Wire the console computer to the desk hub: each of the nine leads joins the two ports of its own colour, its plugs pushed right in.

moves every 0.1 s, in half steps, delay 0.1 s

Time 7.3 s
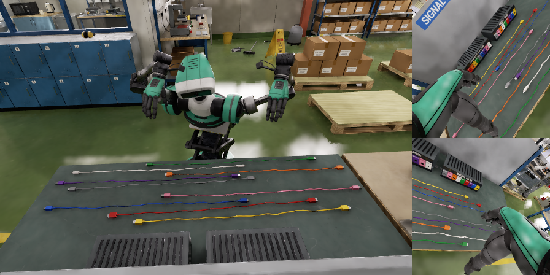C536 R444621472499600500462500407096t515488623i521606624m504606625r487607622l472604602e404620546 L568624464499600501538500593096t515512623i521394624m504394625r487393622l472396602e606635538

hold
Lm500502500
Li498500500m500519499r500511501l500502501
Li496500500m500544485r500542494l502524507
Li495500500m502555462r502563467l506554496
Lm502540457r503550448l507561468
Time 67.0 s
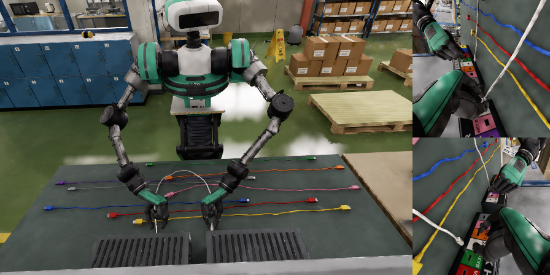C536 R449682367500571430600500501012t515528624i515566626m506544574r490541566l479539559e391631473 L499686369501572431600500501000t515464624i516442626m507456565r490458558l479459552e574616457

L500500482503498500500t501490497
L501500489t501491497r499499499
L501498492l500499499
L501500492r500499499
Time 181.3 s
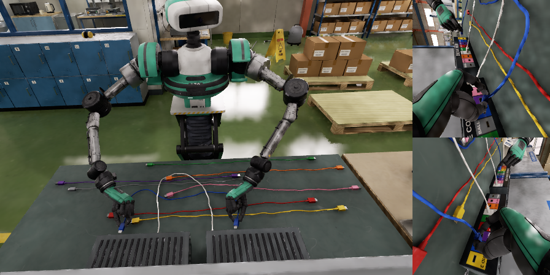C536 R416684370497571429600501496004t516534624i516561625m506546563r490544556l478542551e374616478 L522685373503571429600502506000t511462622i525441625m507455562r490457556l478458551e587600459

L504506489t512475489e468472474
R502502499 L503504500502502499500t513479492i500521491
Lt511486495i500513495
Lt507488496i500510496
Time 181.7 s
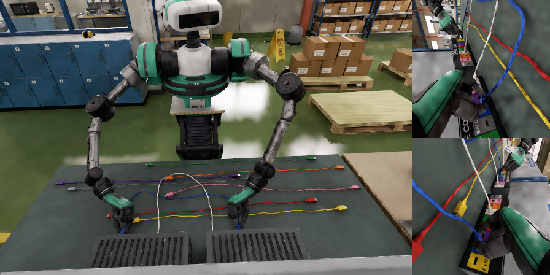C536 R416686367501570429600500501004t516534624i516561625m506546563r490544556l478542551e378619474 L524686368500571429600501501003t514465624i517439625m507455562r490457556l478458551e579592452

Lt502488496
Lt499489496
L498502501
hold
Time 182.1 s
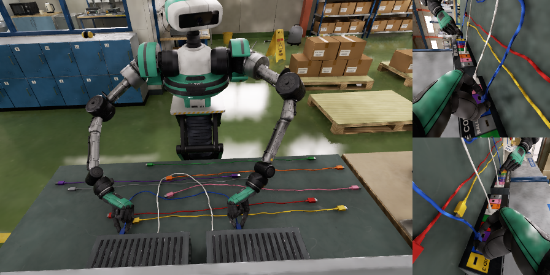C536 R416686367501570429600500501004t516534624i516561625m506546563r490544556l478542551e378619474 L524686369501571429600500501003t519465624i515438625m507455562r490457556l478458551e579592452

hold
R497500490501496504500 L502500499499502498500
R495502481501492507500 L503500495498506494500t499489497i502512497
R497502481 L504500492498508491500
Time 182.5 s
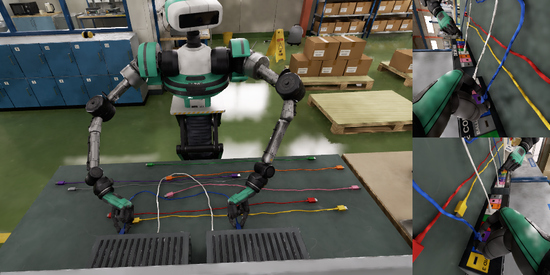C536 R416686366500570429600501502004t516534624i516561625m506546563r490544556l478542551e379619474 L524686369500571429600500501004t518465624i515438625m507455562r490457556l478458551e579592452

R498502488 L504500489499510493500e484490490
R501500492 L505500491498510494500
R499498493 L503500495498508494500
R499498493 L503500495
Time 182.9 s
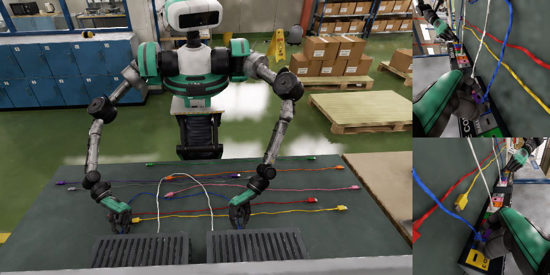C536 R415687363501571429600503504004t516534624i516561625m506546563r490544556l478542551e382619470 L524686367499569428600495494004t517465624i516438625m507455562r490457556l478458551e576590450

R501500492 L501498492t499489496i502512496
R499500490 L499500490e496506498
R497498490t500513496i502485495 L499500490e501510502
Rt500516494i503482493 L501502492
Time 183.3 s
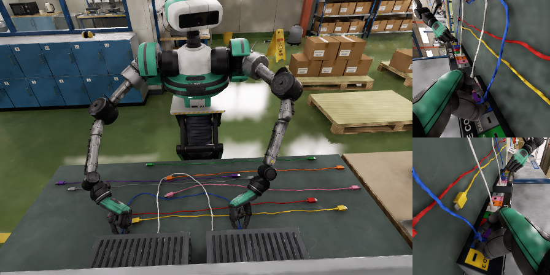C536 R415687362501571429600503504004t516534623i516561625m506546563r490544556l478542551e383620469 L525686365499569428599493492004t516465624i516438625m507455562r490457556l478458551e574590449

Rt500519493i503480492 L502500490
Rt501522491i504477490 L502500490t501487495i502513495
Rt502525490i505475489 L501500489t501483494i502516494e496506498
Rt502528488i505472487 Lt502480492i503518493e497506500
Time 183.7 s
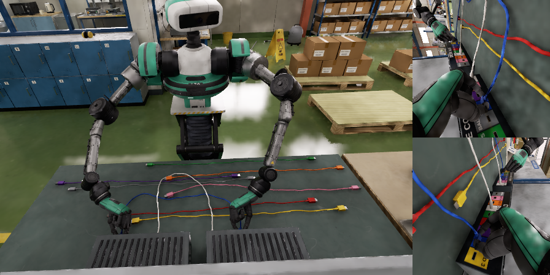C536 R415686361501571429600503504003t516535623i516560625m506546563r490544556l478542551e383620469 L525686364499569428599493492004t516466624i516439624m507455562r490457556l478458551e574592449

Lt502476491i503520492
Lt502474489i503523490
L501500492t503471487i504526488
hold
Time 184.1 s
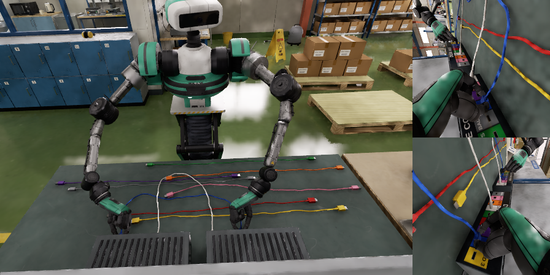C536 R415686361501571429600503504003t515535623i517560625m506546563r490544556l478542551e384620469 L525686363499569428599493492003t516465624i520440625m507455562r490457556l478458551e574592449

Lt506474488
Lt509473488
hold
Rt505527488
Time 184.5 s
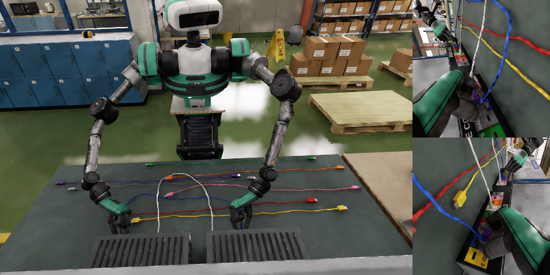C536 R415686361501571429600503504003t514535623i517560625m506546563r490544556l478542551e384620469 L525686364499569428599493492003t516466624i516440624m507455562r490457556l478458551e574592449

Lt503471487i505525489
hold
hold
R501500492499498496500 L499500496
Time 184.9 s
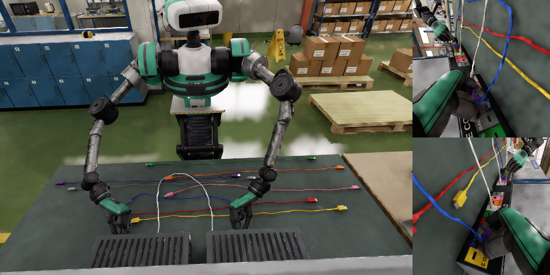C536 R415686361501571429600503504003t514535623i517560625m506546563r490544556l478542551e384620469 L525686363499569428599493492003t518465624i516440624m507455562r490457556l478458551e574592449

L497500500t501472487e509504505
R501502489500498506500t505527488 L498500507e516504510
R503502487500498516500 L499502514e519506510
R504500489499498514500 L499498514t500480492i503519492e517500511
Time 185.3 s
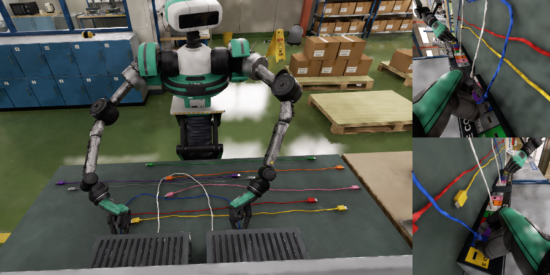C536 R415687361502571429600503506003t515535623i518560625m506546563r490544556l478542551e384620468 L524686364499569428599493492003t517465623i516439625m507455562r490457556l478458551e575593450

R501502489498500504500 L500502513t499489496i502511496e512500508
R501500489498500491500 L500500506e507498505
R499500490498500486500 Le504502502
R498500488499500493500
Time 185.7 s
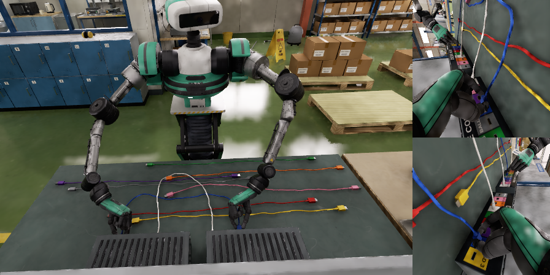C536 R415687361501570429600507507003t518535624i517560625m506546563r490544556l478542551e385619467 L524686367499569427599493493004t515465623i515438625m507455562r490457556l478458551e578593451

R499500490500502503500
R499498490500502506500
hold
hold
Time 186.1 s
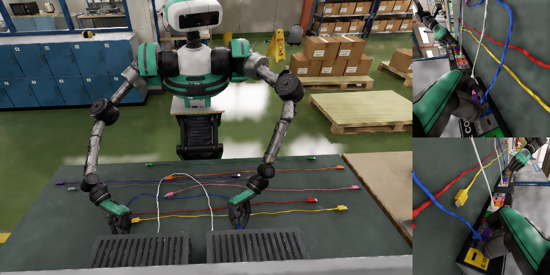C536 R415687361501571429600505507003t519535623i517560625m506546563r490544556l478542551e385620467 L524686367499569428599493493004t515465623i516438625m507455562r490457556l478458551e579593452

hold
hold
L502502496
Rt500527488 L500502494
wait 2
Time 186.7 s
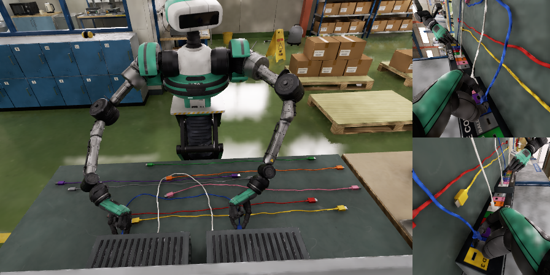C536 R415687361501571429600505507003t519535623i517560625m506546563r490544556l478542551e385620467 L525686367499569428599493493004t515465623i516438625m507455562r490457556l478458551e578593451

hold
R498498488498500501500 L500502497501496504500
R498496486500498503500 L502502496499492508500
R497494484500498503500 L502502496499488511500
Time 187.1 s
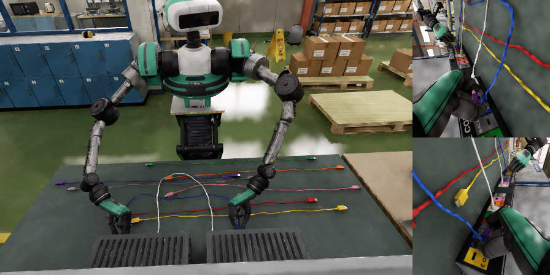C536 R415687360501571429600506508003t518535623i517560625m506546563r490544556l478542551e385620467 L524686367499569428600495494004t515465623i516438625m507455562r490457556l478458551e578593451

R496496485498498504500 L503502495499488511500
R497500484498498504500 L502502493498488510500
R499500483498498504500 L504502492498490510500
R501500483498498504500 L501502492500494506500
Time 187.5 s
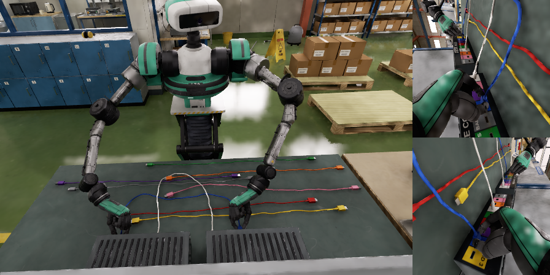C536 R415686360501571430599508511003t519535623i517560625m506546563r490544556l478542551e385619466 L525686366500568427600503503004t515465623i516438625m507455562r490457556l478458551e582599455

R501500483498498504500t498527488 L501502489
R499498480498498504500 L500504487
R497498481497498503500t500527488 L500502487
R497500481 L500502487
